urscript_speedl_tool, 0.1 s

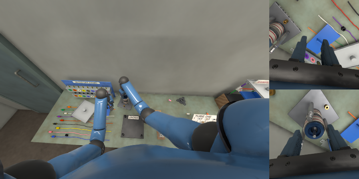R -91 747 473, -3 100 3, -73 0 -68, 62. L -215 713 345, 0 100 9, -89 4 -45, 36. Base. Camera 902, 0 81 59, 100 0 0

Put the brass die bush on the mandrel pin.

speedl(in_tool([0.059, -0.075, -0.149, 0.01, -0.01, 0.17]), a=5) # right
rq_move(160) # right
speedl(in_tool([0.000, 0.000, 0.000, 0.00, 0.00, 0.00]), a=5) # left
rq_move(157) # left
set_base([0.000, 0.000, 0.00])
